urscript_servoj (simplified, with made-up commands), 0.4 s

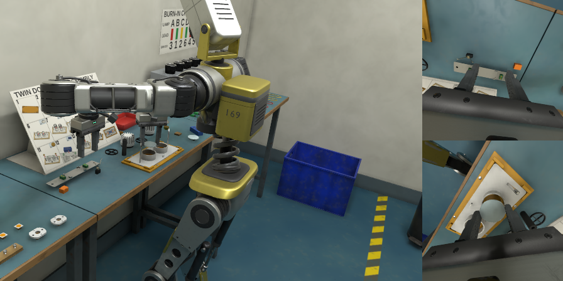R joints 61 34 -83 124 -115 95 -53, 310 -88 82, 0 0 -100, 64 77 0, 50. L joints 91 50 -104 118 -96 78 -113, 380 186 122, 1 0 -100, 2 100 0, 54. Torso joints 439. Base. Camera -421 1150 713, 33 -86 -38, -90 -41 13
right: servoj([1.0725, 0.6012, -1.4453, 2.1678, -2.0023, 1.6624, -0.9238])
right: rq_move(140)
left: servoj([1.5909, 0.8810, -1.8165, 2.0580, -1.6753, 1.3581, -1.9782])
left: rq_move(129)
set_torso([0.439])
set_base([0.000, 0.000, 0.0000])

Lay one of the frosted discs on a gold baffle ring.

right: servoj([1.0463, 0.6039, -1.4694, 2.1486, -2.0461, 1.6284, -0.9373])
right: rq_move(163)
set_base([0.000, 0.000, 0.0001])
